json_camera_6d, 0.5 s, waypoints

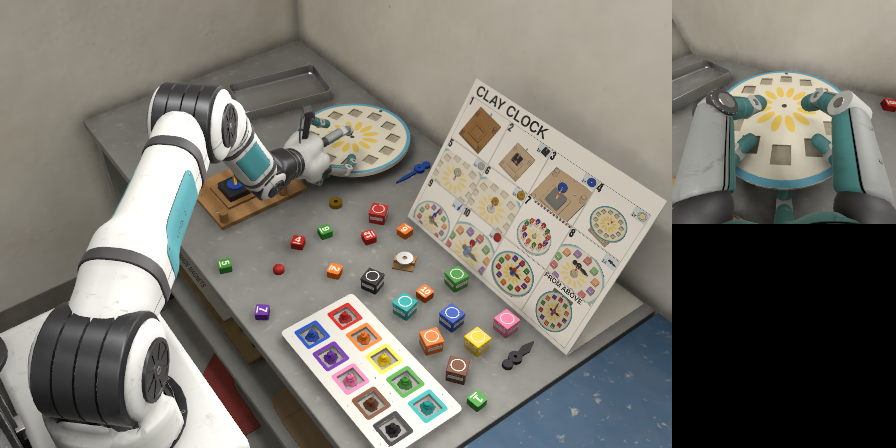R -6 -163 1625, 52 -30 80, 37 92 11, 74, tips 0 -46 147, 43 -14 147, 27 37 147, -26 36 146, -43 -14 147. Base. Camera 1838, -3 -73 -69
{"arm": {"position": [-0.006, -0.163, 1.625], "rotation": [0.772, -0.242, -0.588, 0.371, 0.922, 0.109], "gripper": 0.074, "thumb": [0.000, -0.046, 0.147], "index": [0.043, -0.014, 0.147], "middle": [0.027, 0.037, 0.147], "ring": [-0.026, 0.036, 0.146], "little": [-0.043, -0.014, 0.147]}, "base": [0.000, 0.000, 0.000]}

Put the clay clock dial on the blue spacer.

{"arm": {"position": [-0.003, -0.169, 1.631], "rotation": [0.763, -0.224, -0.606, 0.359, 0.927, 0.108], "gripper": 0.073, "thumb": [0.000, -0.044, 0.147], "index": [0.041, -0.013, 0.147], "middle": [0.026, 0.036, 0.147], "ring": [-0.026, 0.036, 0.147], "little": [-0.041, -0.013, 0.147]}, "base": [0.000, 0.000, 0.000]}
